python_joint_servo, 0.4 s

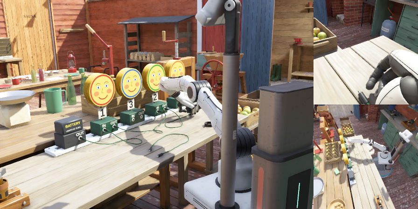R joints 8 58 42 -75 98 107, 811 -297 18, 36 -29 -89, -62 -79 0, 20, tips 24 37 154, 24 96 157, 9 62 105, -14 57 94, -30 55 84. Torso joints 353. Base. Camera -825 866 609, 84 -47 -26, -50 -87 -3
arm.servo_j([0.147, 1.013, 0.739, -1.317, 1.705, 1.874])
arm.gripper.move(0.020)
arm.move_thumb(0.024, 0.037, 0.154)
arm.move_index(0.024, 0.096, 0.157)
arm.move_middle(0.009, 0.062, 0.105)
arm.move_ring(-0.014, 0.057, 0.094)
arm.move_little(-0.030, 0.055, 0.084)
torso.move(0.353)
base.move(0.000, 0.000, 0.000)

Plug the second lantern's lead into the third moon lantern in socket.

arm.servo_j([0.146, 1.025, 0.723, -1.322, 1.719, 1.870])
arm.move_thumb(0.024, 0.038, 0.154)
arm.move_ring(-0.014, 0.057, 0.093)
arm.move_little(-0.030, 0.056, 0.084)
